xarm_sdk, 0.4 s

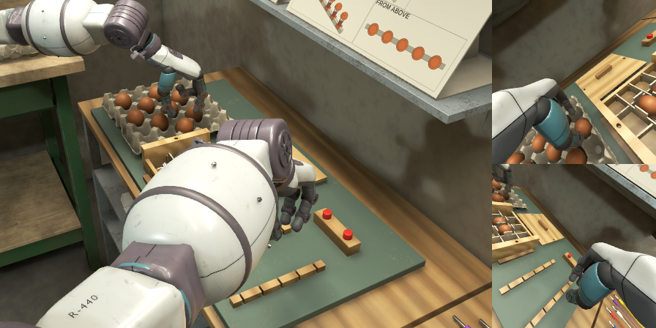R 718 -383 174, 0 0 -100, 96 29 0, 19, tips 21 38 153, 30 78 155, 6 77 155. L 812 136 118, -1 -1 -100, -97 24 0, 25, tips 21 -26 153, 22 -90 155, 9 -54 93. Base. Camera 258 -919 801, 47 66 -58, 83 -56 2
right.set_servo_cartesian([717.7, -382.6, 173.9, 179.9, 0.3, 107.1])
right.set_gripper_position(136)
right.move_thumb(21.3, 38.2, 153.4)
right.move_index(29.8, 78.0, 155.0)
right.move_middle(5.9, 77.5, 154.6)
left.set_servo_cartesian([811.8, 136.0, 117.5, 179.8, -0.5, -103.7])
left.set_gripper_position(181)
left.move_thumb(21.0, -26.4, 153.4)
left.move_index(22.1, -90.0, 155.1)
left.move_middle(8.9, -54.1, 93.2)
base.move(0.0, 0.0, 0.0)

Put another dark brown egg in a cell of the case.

right.set_servo_cartesian([717.6, -382.6, 174.2, 179.9, 0.3, 107.1])
right.set_gripper_position(139)
right.move_index(29.8, 77.9, 155.0)
left.set_servo_cartesian([811.7, 135.9, 113.1, 179.9, -0.3, -103.8])
left.move_thumb(21.2, -26.7, 153.4)
left.move_index(21.3, -89.7, 154.9)
left.move_middle(8.8, -54.7, 92.8)
base.move(0.1, -0.1, 0.0)
